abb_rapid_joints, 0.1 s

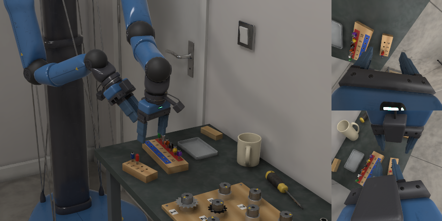R joints -23 8 108 8 -72 -10, 566 22 982, 58 38 -72, 55 -83 0, 30. L joints -17 49 43 4 -99 -148, 643 32 944, -13 -3 -99, 27 -96 0, 75. Torso joints 732. Camera 2046 -680 1671, -81 44 -38, 47 88 1
T_ROB_R: MoveAbsJ [-23.1,7.5,107.6,7.6,-71.7,-9.9], vmax, fine, tool0;
T_ROB_R: g_MoveTo 29.6;
T_ROB_L: MoveAbsJ [-16.6,49.4,43.3,4.0,-99.4,-147.6], vmax, fine, tool0;
T_ROB_L: g_MoveTo 75.0;
Set_torso [732.0];

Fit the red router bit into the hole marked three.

T_ROB_R: MoveAbsJ [-23.0,7.8,108.1,7.6,-72.4,-9.8], vmax, fine, tool0;
T_ROB_L: MoveAbsJ [-16.6,49.2,44.5,4.0,-100.4,-147.5], vmax, fine, tool0;
Set_torso [707.4];
